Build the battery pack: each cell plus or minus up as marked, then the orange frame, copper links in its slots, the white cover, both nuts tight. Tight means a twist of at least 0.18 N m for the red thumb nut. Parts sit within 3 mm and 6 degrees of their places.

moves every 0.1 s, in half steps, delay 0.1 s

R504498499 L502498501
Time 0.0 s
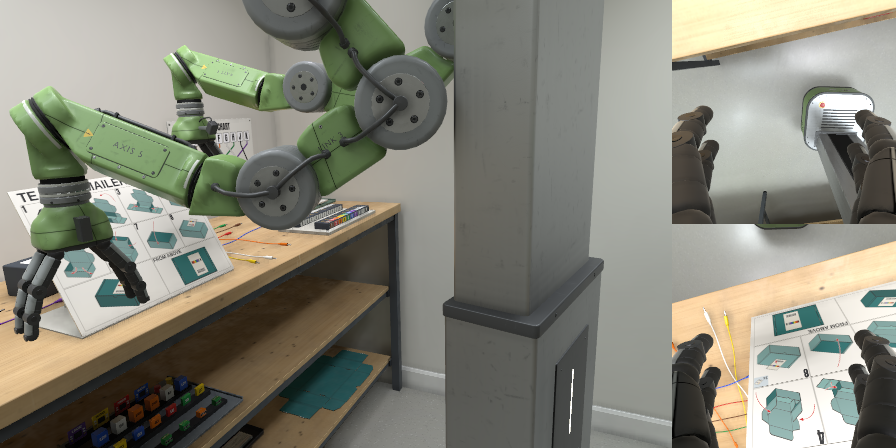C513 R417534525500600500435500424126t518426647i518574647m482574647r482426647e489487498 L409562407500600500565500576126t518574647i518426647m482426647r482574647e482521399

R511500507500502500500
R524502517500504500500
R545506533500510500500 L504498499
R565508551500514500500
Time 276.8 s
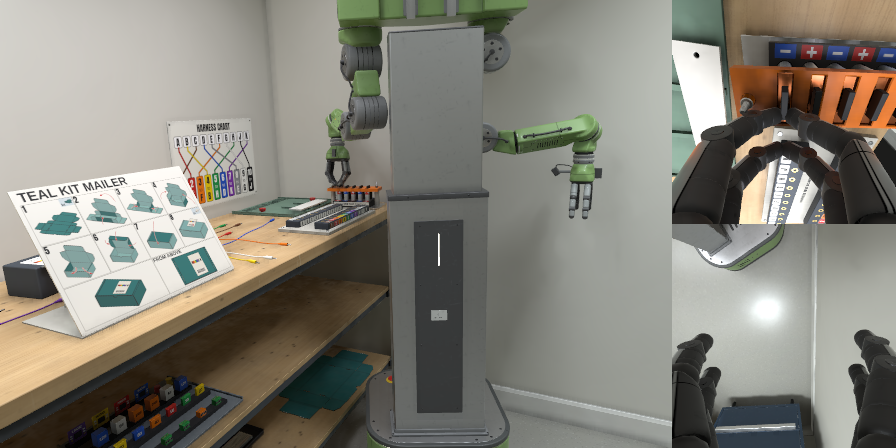C513 R688584629500600500550500586126t518426647i518574647m482574647r482426647e612524643 L495568738496599484594498465001t518508646i518491646m482494645r482505646e513510673

L497500495
L498500493
L498500493
hold
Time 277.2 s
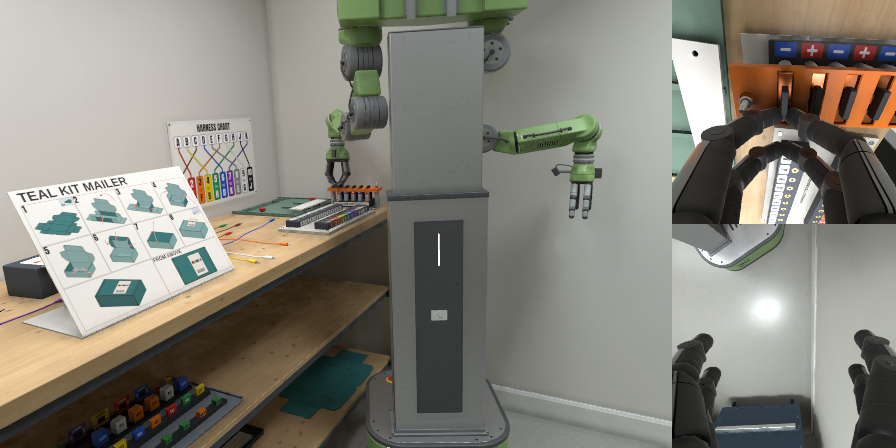C513 R688584629500600500550500586126t518426647i518574647m482574647r482426647e612524643 L495569738496599485594498465001t518508647i518491646m482494645r482505646e513510672

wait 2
Lt500495498i500508497m500507497r500493497
Lt500501500i500501500m500501500r500499500
Li500499500m500499500r500501500
Lt500501500i500498500m500498500r500502500
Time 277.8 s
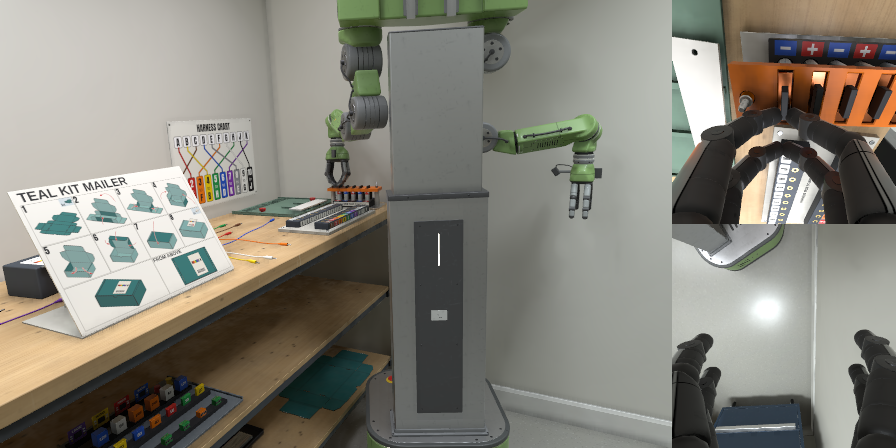C513 R688584629500600500550500586126t518426647i518574647m482574647r482426647e612524643 L495569738496599484594498465002t518509647i518490647m482493646r482506646e513510672

Lt500502499i500498499m500498499r500502499
Lt500503500i500497500m500497500r500503500
Lt500504500i500496500m500496500r500506500
Li500497500m500495501r500506501
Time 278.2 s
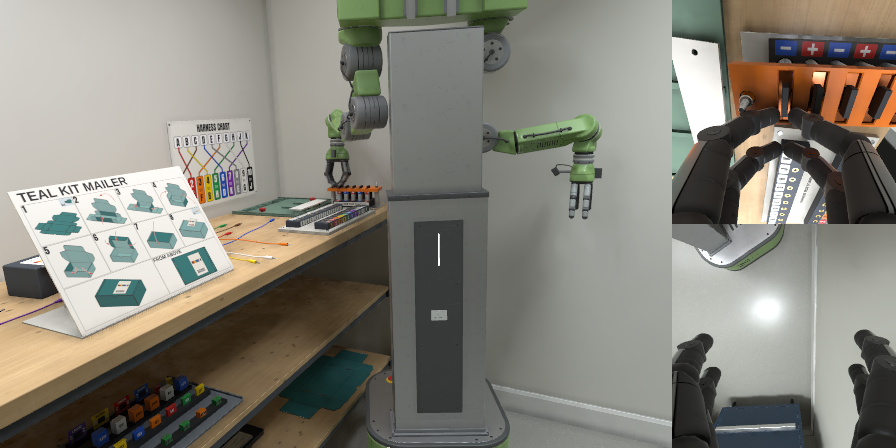C513 R688584629500600500550500586126t518426647i518574647m482574647r482426647e612524643 L495569737496599484594498465008t518512647i518488647m482490645r482509646e513510672

hold
hold
L501496498
L501492498r500501500
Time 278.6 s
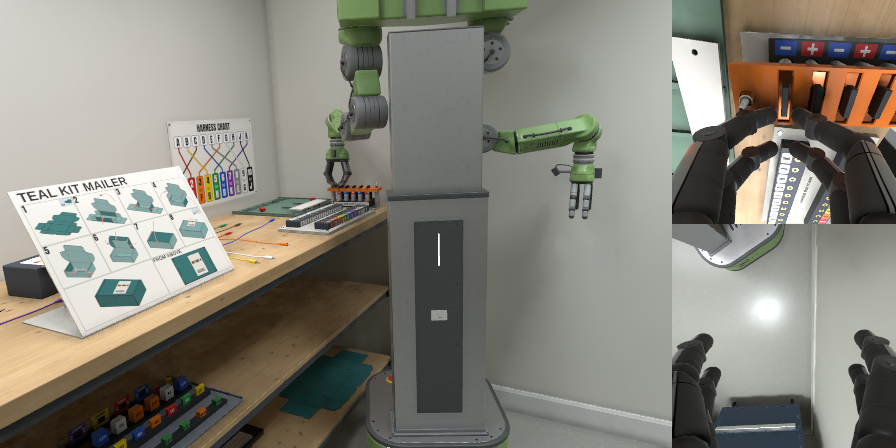C513 R688584629500600500550500586126t518426647i518574647m482574647r482426647e612524643 L495569737496599484594498465013t518514647i518485646m482487646r482513647e513510672

L501484498
L501476498
Re500498500 L501470498e499492502
L498466499e499496502
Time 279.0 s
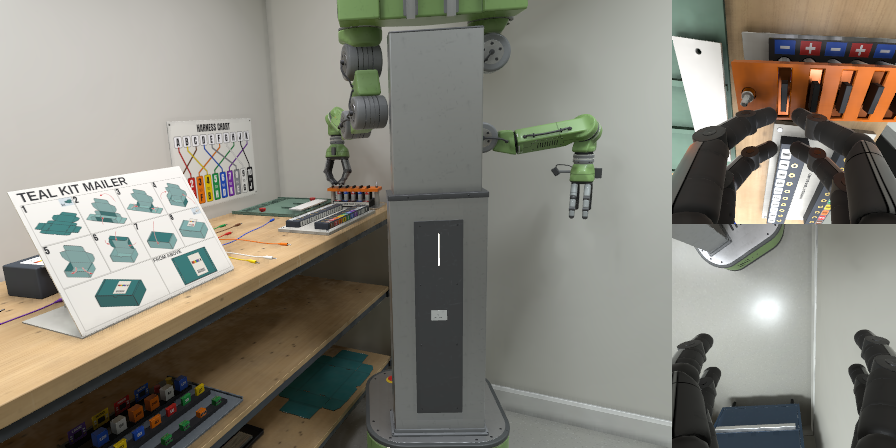C513 R688584629500600500550500586126t518426647i518574647m482574647r482426647e612524643 L495565737496599485593498465013t518514647i518485646m482486646r482514647e513509672

L498470499e499494504
hold
hold
hold
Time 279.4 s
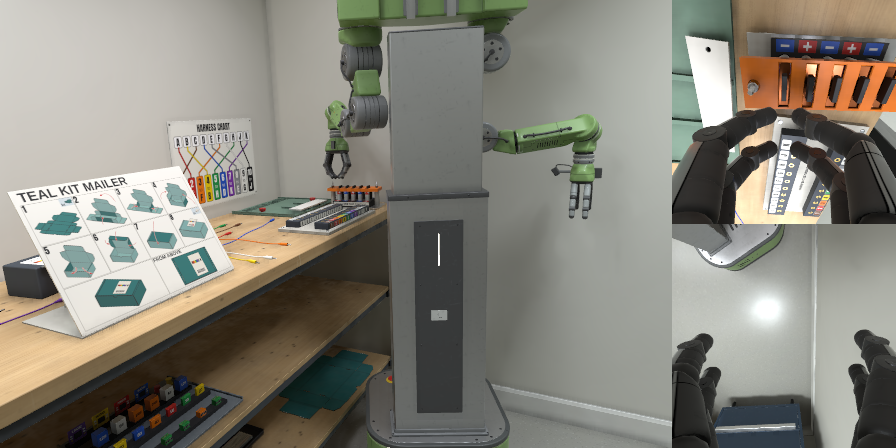C513 R688584629500600500550500586126t518426647i518574647m482574647r482426647e612523643 L495560738496599485593498465013t518514647i518485646m482486646r482514647e513508673

L485498500502502499500t500506500i500495500m500494500r500506500
L466500501507504498500t500511500i500489500m500488500r500511500
L441510505509506498500t500516500i500484500m500484500r500516500
L419522507511508497500t500517500i500482500m500482500r500518500
